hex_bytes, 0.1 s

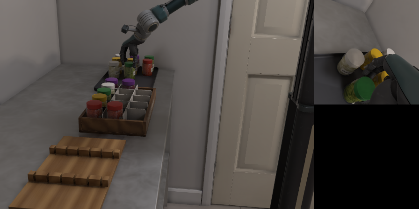R -112 369 1473, -1 100 1, -65 -1 76, 56, tips 15 11 124, 24 82 126, 6 82 125, -10 41 66, -21 39 59. Base. Camera 446, 1 36 93, 100 -3 0

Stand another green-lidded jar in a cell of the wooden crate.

8008008008008008007EC7FF8488008007BE8008017BF800800800800800800800800800800
